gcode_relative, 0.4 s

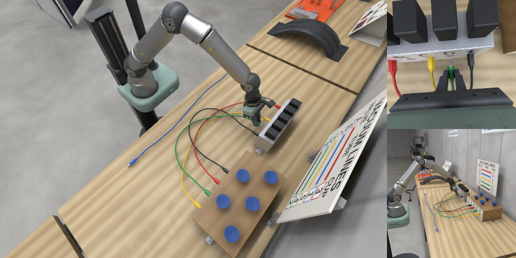R 670 180 64, 39 0 -92, 0 -100 0, 16. Base. Camera 793 -344 822, -37 34 -86, 74 67 -6

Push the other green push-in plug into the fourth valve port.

G91 G1 X2.1 Y-0.2 Z-0.6 A0.0 B0.0 C0.0 S0.0
